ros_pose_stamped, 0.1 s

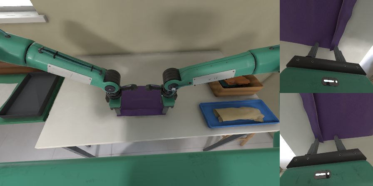R 445 -147 22, -1 0 -100, 100 1 -1, 55. L 450 93 21, 0 0 -100, -100 -1 0, 55. Head -3 53. Camera 130 -4 570, 60 -3 -80, -5 -100 0
right_pose: {position: {x: 0.4446, y: -0.1473, z: 0.0223}, orientation: {x: -0.705, y: -0.709, z: 0.001, w: 0.003}}
right_gripper: {position: 0.0548}
left_pose: {position: {x: 0.4497, y: 0.0929, z: 0.0209}, orientation: {x: 0.711, y: -0.703, z: 0.000, w: 0.002}}
left_gripper: {position: 0.0545}
head: {pan: -0.050, tilt: 0.923}

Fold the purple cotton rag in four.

right_pose: {position: {x: 0.4455, y: -0.1465, z: 0.0476}, orientation: {x: -0.705, y: -0.709, z: 0.000, w: 0.002}}
left_pose: {position: {x: 0.4505, y: 0.0926, z: 0.0453}, orientation: {x: 0.711, y: -0.703, z: 0.002, w: 0.000}}
